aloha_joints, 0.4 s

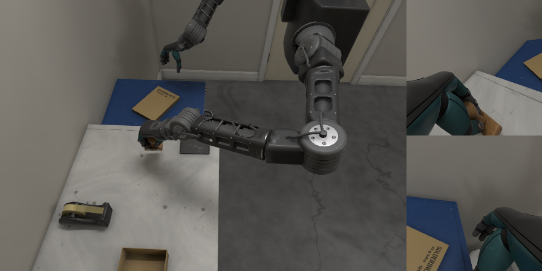R joints 76 26 -93 103 -142 91 -65, 552 -51 938, 9 12 -99, 84 -54 1, 72, tips 15 3 124, 21 90 125, 4 90 125, -13 91 122. L joints 32 88 -45 111 77 -31 9, 533 414 984, 18 -5 -98, -93 30 -19, 8, tips 15 -34 124, 20 -58 125, 4 -55 124, -13 -53 122. Torso joints 370. Base. Camera 310 984 1764, 6 -62 -78, -100 -9 0
[0.567, 1.542, -0.791, 1.931, 1.343, -0.538, 0.156, 0.08, 0.015, -0.034, 0.124, 0.020, -0.058, 0.125, 0.004, -0.055, 0.124, -0.013, -0.053, 0.122, 1.333, 0.460, -1.619, 1.796, -2.474, 1.594, -1.139, 0.75, 0.015, 0.003, 0.124, 0.021, 0.090, 0.125, 0.004, 0.090, 0.125, -0.013, 0.091, 0.122, 0.370, 0.000, 0.000, 0.000]

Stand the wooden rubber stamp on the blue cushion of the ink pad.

[0.518, 1.701, -0.844, 2.218, 1.188, -0.435, 0.356, 0.00, 0.017, -0.045, 0.121, 0.020, -0.050, 0.123, 0.004, -0.055, 0.124, -0.013, -0.053, 0.122, 1.334, 0.460, -1.620, 1.796, -2.474, 1.594, -1.139, 0.75, 0.015, 0.004, 0.124, 0.021, 0.091, 0.126, 0.004, 0.091, 0.125, -0.012, 0.090, 0.122, 0.370, 0.000, 0.000, 0.000]
